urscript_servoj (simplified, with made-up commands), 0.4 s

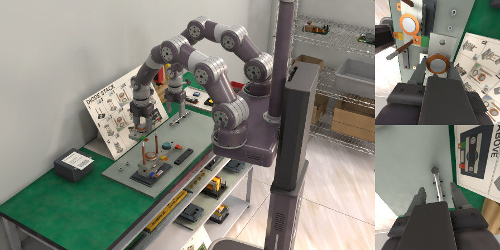R joints 9 50 24 84 1 22 -89, 475 -256 77, 0 0 -100, 98 -19 0, 63. L joints -17 35 30 78 0 37 97, 486 56 176, 1 -1 -100, 99 -17 1, 51. Torso joints 836. Base. Camera -354 1568 1324, 32 -77 -55, -92 -39 0
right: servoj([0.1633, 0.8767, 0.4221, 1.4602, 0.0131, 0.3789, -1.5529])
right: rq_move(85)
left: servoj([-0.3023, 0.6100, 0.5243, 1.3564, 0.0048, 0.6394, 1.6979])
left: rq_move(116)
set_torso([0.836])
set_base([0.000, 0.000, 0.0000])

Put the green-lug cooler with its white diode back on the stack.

right: servoj([0.1628, 0.8766, 0.4225, 1.4605, 0.0112, 0.3770, -1.5507])
left: servoj([-0.2311, 0.2912, 0.5379, 1.6078, 0.0004, 0.7035, 1.6296])
left: rq_move(143)
set_base([0.000, 0.000, 0.0003])
